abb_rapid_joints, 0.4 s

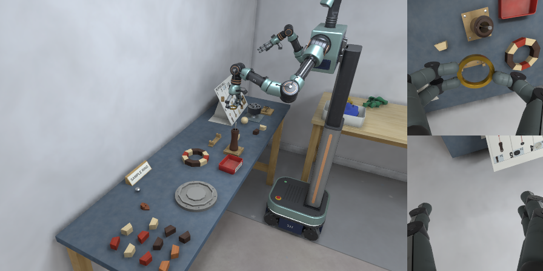R joints 18 26 137 26 -104 -59, 527 -277 457, 72 4 -70, 11 98 17, 126, tips 0 -75 146, 12 74 147, -12 74 147. L joints 11 52 99 47 -105 -100, 455 497 283, 3 10 -99, 26 96 10, 43, tips 0 32 130, 12 -29 131, -12 -27 131. Torso joints 945. Base. Camera -136 2024 1028, 40 -77 -50, -89 -47 2
T_ROB_R: MoveAbsJ [17.8,26.1,136.5,26.0,-103.7,-58.7], vmax, fine, tool0;
T_ROB_R: g_MoveTo 126.1;
T_ROB_R: Set_thumb [0.0,-74.9,145.6];
T_ROB_R: Set_index [11.5,73.7,146.7];
T_ROB_R: Set_middle [-11.5,73.7,146.7];
T_ROB_L: MoveAbsJ [11.1,51.6,98.8,47.4,-105.3,-99.6], vmax, fine, tool0;
T_ROB_L: g_MoveTo 42.8;
T_ROB_L: Set_thumb [0.0,31.9,129.9];
T_ROB_L: Set_index [11.5,-28.5,130.5];
T_ROB_L: Set_middle [-11.5,-27.4,130.6];
Set_torso [945.0];
Set_base [0.0,0.0,0.0];

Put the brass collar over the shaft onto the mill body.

T_ROB_R: MoveAbsJ [18.6,24.3,134.8,24.6,-103.7,-60.6], vmax, fine, tool0;
T_ROB_L: MoveAbsJ [12.9,49.5,96.9,45.2,-106.2,-101.3], vmax, fine, tool0;
T_ROB_L: g_MoveTo 28.0;
T_ROB_L: Set_thumb [0.0,25.8,127.6];
T_ROB_L: Set_index [11.5,-24.0,129.4];
T_ROB_L: Set_middle [-11.5,-22.9,129.4];
Set_base [-84.0,-18.8,-0.1];
